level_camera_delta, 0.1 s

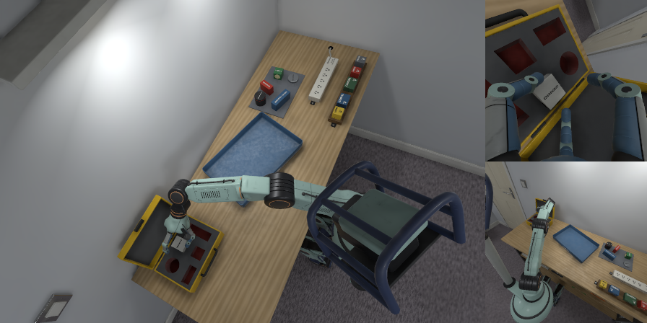R -427 1101 182, -31 75 -58, -94 -34 6, 77, tips 0 -47 147, 39 23 146, -41 24 146. Base. Camera 2085, -13 90 43, 99 14 0

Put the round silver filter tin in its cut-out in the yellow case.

R501500501500500500502t500498500i503502500m499501500 B500500500
